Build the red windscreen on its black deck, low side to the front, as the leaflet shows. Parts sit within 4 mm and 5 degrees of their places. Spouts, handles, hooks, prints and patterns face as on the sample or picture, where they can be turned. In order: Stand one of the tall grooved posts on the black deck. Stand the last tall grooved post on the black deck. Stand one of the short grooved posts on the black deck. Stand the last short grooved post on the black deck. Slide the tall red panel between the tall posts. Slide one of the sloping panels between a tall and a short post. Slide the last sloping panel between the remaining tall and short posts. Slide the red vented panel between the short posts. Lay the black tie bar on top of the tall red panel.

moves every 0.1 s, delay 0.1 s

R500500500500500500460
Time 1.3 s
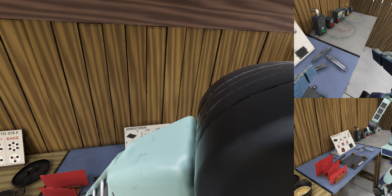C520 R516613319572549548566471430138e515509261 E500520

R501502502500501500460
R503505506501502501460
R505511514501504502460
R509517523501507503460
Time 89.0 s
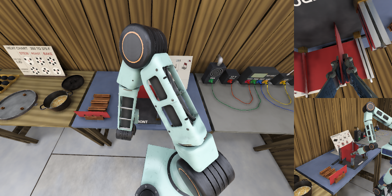C554 R474650349502551586400499503006e494533314 E511554

hold
hold
hold
hold
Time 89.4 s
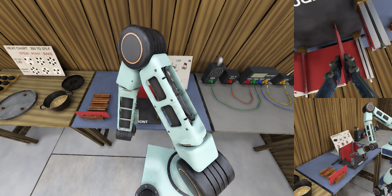C554 R473650349502551586400499503010e494533314 E511554

R501502498
R500504496
R500508493499500499500
R500511491
R500512490499501500500
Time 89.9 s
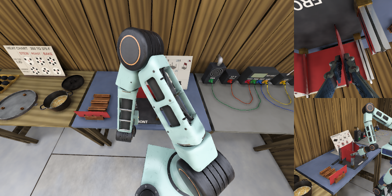C554 R473652347502551586400500503010e491536315 E511554

R499512490
R499509493499500500500
R500506495
hold
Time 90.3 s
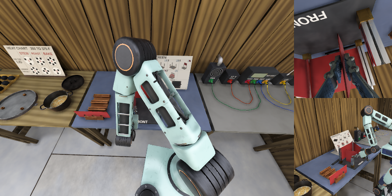C554 R473657343503552585400500503010e488540316 E511554

hold
hold
R500500500500500500490
hold
hold
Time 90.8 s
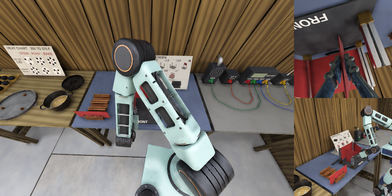C554 R473657343503552585400500503010e487540316 E511554

hold
hold
hold
hold
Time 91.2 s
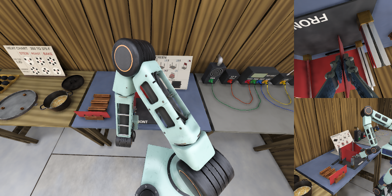C554 R473657343503552585400500503003e487540316 E511554

hold
hold
hold
hold
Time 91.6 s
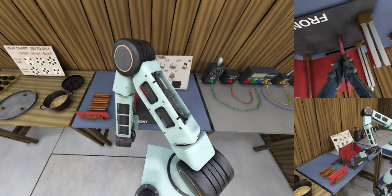C554 R473657343503552585400500503002e487540316 E511554

hold
R501494500
R500487500
R499474501498500500500
R498463502496500500500
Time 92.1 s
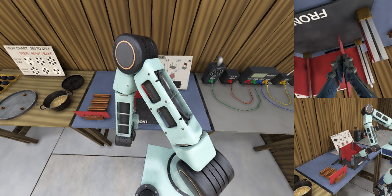C554 R473653343503553585400500503002e489537315 E511554

R498454504492501500500
R497449505489501500500
R496450506487500500500
R495455506485500501500
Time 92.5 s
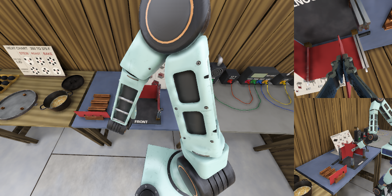C554 R472631345504567574400501504002e513508294 E511554

R493462507484500501500
R491468508483499501500
R491476508482499500500
R492481508482500500500e514500506
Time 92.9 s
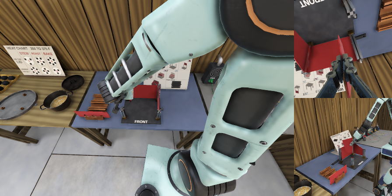C554 R469617348503584554400501504002e525500279 E511554

R493484508482500501500
R494485508482500501500
R493486507481499501500
R492486506481499501500
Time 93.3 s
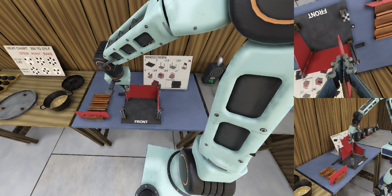C554 R466610352502596528400501504002e530503289 E511554

R493486507482500500500
R493486507482500500500
R493487507481500501500e504528543
R493486507481500501500e504535547
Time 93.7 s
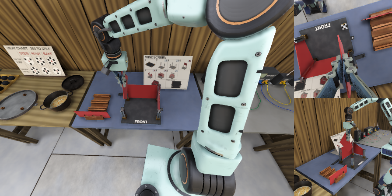C554 R463604354501600503400501504002e532509301 E511554

R493485508481500500500e500541547
R493486508482500500500e493543543
R493488508482500500500
R493488508482500501500
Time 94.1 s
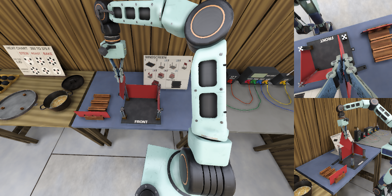C554 R460597358500596471400501504002e529530324 E511554

R493492507483500501500
R494498506485500500500
R495506504489500499500
R497511502493500500500
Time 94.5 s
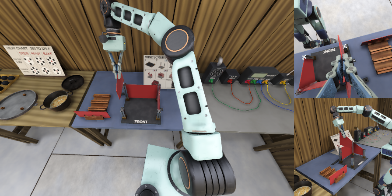C554 R458596360499588452400501504002e521542331 E511554

R499511501
R500509501
hold
hold
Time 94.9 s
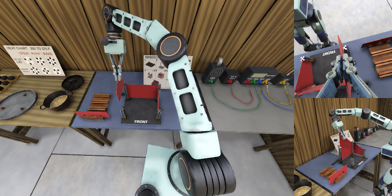C554 R457600361499585448400501504002e518547333 E511554

R500500500
hold
R500500500499500500500
R500500499
R499502499
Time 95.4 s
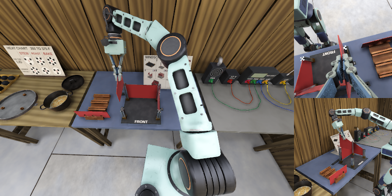C554 R457600361499585447400501504002e518548333 E511554

R499504498
R500506498500501500500
R500508500
R500509500
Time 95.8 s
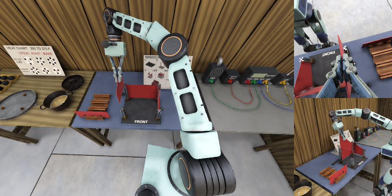C554 R457603360499585447400501505002e519548334 E511554

R500509500
R500508500
R500507500
R500505500
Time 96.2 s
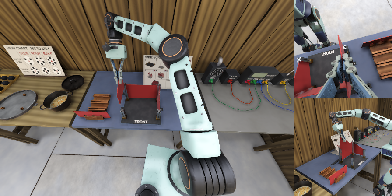C554 R457607360498585447400501505002e520549335 E511554

hold
hold
R500500500
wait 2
R500505501
R500510501
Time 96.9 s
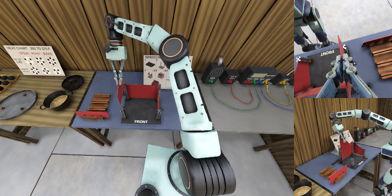C554 R457608360498585447400501505002e520550335 E511554

R501517501
R501521501
R500523501
R500522501
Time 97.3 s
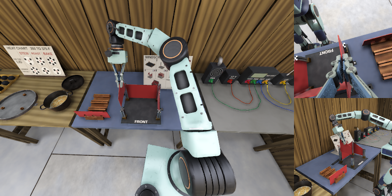C554 R457616361499585447400501505002e521553336 E511554

R500519501
R501517501
R500521500
R500527500
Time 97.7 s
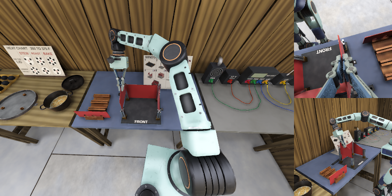C554 R457623361499585447400501505002e521556338 E511554

R500531500
R500533500e499512504
R500528500
R500522499
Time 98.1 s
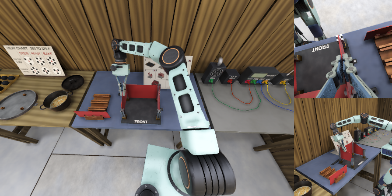C554 R457638361499585447400501504002e522562340 E511554

R500514500
R500508500
R500503500
hold
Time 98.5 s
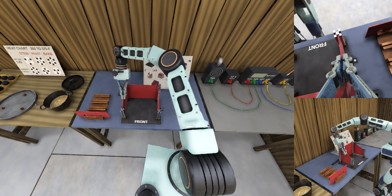C554 R457644361499585447400501504002e522564340 E511554

hold
R500500500
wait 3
R500500500500500500516
hold
hold
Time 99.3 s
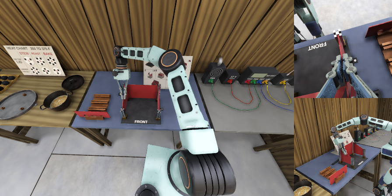C554 R457644361499585447400501504005e522564340 E511554

hold
hold
hold
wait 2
R500495500
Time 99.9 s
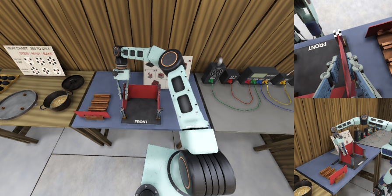C554 R457644361499585447400501504022e522564340 E511554

R500488500
R499477500501499500500
R498468499502498501504
R494466497503496503500
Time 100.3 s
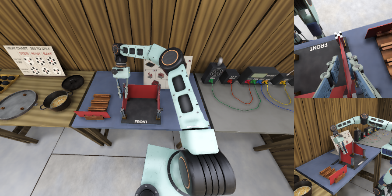C554 R457637361499586448400501504022e522559339 E511554

R491471496505494505500
R486483494508491508500
R484494493510489509500
R482502493510488510500
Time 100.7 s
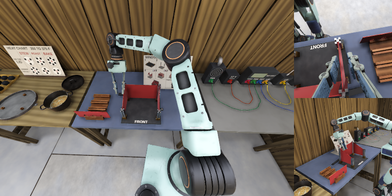C554 R453627359497589455400493494026e524553337 E511554

R481506493510487510500
R482507493511487510500
R482507493511488511500
R482508493510488511500
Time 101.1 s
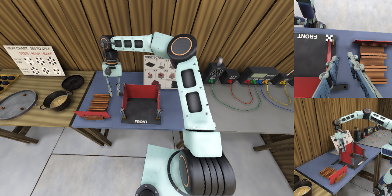C554 R445629356491594468405482473026e527549335 E511554

R481508492510488510500e507493497
R481508492511488510500
R482507492511488510500
R482508493511488511500
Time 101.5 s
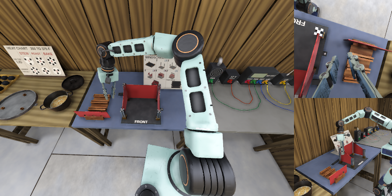C554 R437632353481596481416474453026e530546334 E511554

R482508493511488511500
R482508492511487511500
R481507492510487510500
R481507493510488510500
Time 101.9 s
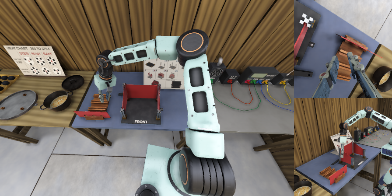C554 R429636349468594492431471433026e533546334 E511554

R481508492511488511500
R482508492511488511500
R482507492511488510500
R482507493510488510500
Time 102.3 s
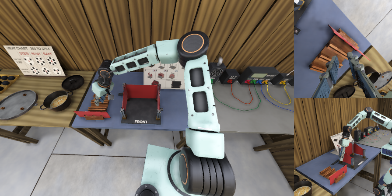C554 R419640346453588501452475416026e534547335 E511554

R482508492510488510500
R482508492511488511500
R482507492511488511500
R481507492511487510500
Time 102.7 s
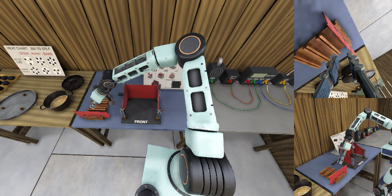C554 R411643342439580504472484405026e532549336 E511554

R482508492511487510500
R484508493510489509500
R487506493508491508500
R490504496505494506500
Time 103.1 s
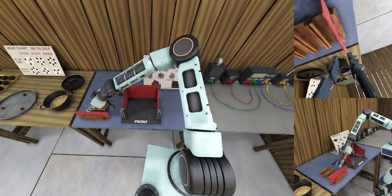C554 R404646339429571504489495401026e529551337 E511554

R494502499503496503500
R497501500502498502500
R499500500
hold
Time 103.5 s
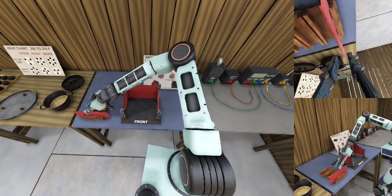C554 R401647338425566503496500400026e531558339 E511554

hold
R500504500
R500509500
R500515500
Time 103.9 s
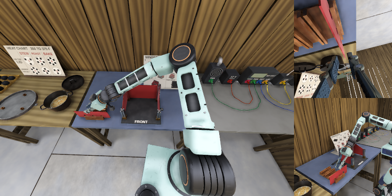C554 R401648338425566503496500400026e531560340 E511554

R500519500
R500520501
R500519501
R500514500
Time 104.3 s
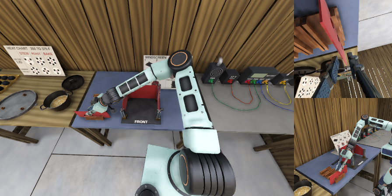C554 R401655338425566503496500400026e531567342 E511554

R500508500e502511502
R501503500e502506501
Re500501500
R500500500
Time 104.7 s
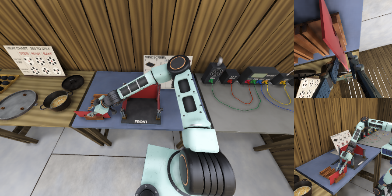C554 R401659338425566503496500400026e531572343 E511554

R500500500500500499474
R500500500
hold
hold
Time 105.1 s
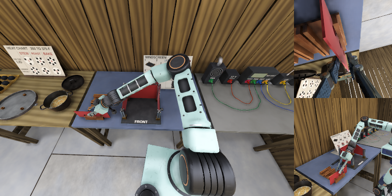C554 R401659338425566503496500400012e531571342 E511554

hold
hold
hold
hold
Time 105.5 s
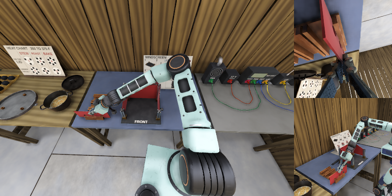C554 R401659338425566503496500400002e531571342 E511554

hold
hold
R500496500
R500491500
R500482499e501485497
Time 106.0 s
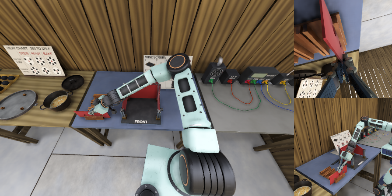C554 R401658338425567503496500400002e530568342 E511554

R500475499
R504468500
R510466500
R519465500e511452481
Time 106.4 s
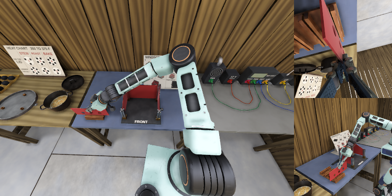C554 R403647338425567503496500400002e531559339 E511554

R527464500e513445473
R532467499e503432459
R534470499e494428448
R537472498e497440448
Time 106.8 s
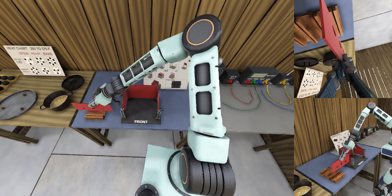C554 R414632338425566503496500400002e535535328 E511554

R542476498e506454452
R546482499e514468461
R549489499e518477467
R552494499e520482472
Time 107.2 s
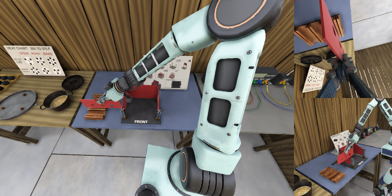C554 R436622337425566503495500400002e540511304 E511554

R552499499e518487476
R552501499e516489478
R554501499e515491478
R555501499e513492479
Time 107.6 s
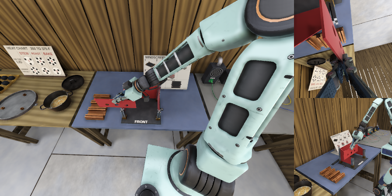C554 R455621337425566503496500400002e546507296 E511554

R555501499
R550503499
R547506499
R537510499
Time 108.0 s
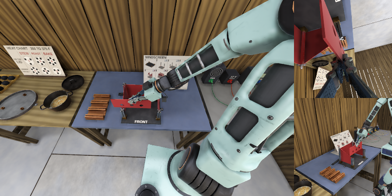C554 R478622336425566503496500400002e551504288 E511554

R526514499
R514514499
R506511500
R502507500
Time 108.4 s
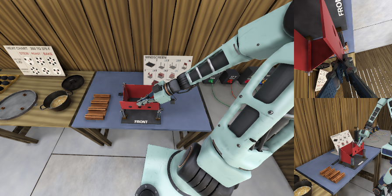C554 R487628335425566503496499400002e557507290 E511554

hold
hold
R500500500
R500501500
R501503500
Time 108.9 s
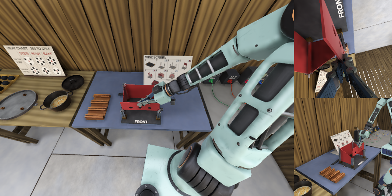C554 R487629335425566503496499400002e558507291 E511554

R501505500
R501505500
R500505500
R500505500
